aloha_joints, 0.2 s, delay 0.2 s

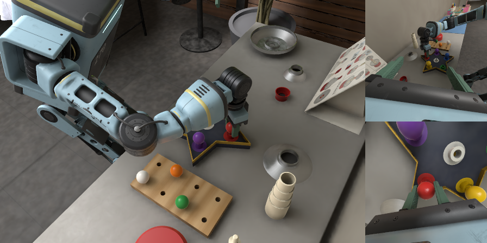R joints 95 27 -69 80 -112 96 17, 582 -168 64, 0 0 -100, -51 86 0, 38. L joints 79 41 -19 94 114 -83 116, 541 197 329, 8 -93 -35, -95 4 -32, 110. Torso joints 392. Base. Camera 603 -795 838, -19 62 -76, 98 20 -8
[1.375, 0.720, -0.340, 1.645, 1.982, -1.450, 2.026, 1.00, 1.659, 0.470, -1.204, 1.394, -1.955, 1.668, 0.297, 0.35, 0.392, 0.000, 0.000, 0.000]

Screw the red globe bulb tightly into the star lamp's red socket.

[1.376, 0.720, -0.340, 1.646, 1.982, -1.450, 2.027, 1.00, 1.587, 0.443, -1.085, 1.393, -2.042, 1.737, 1.147, 0.29, 0.391, 0.000, 0.000, 0.000]
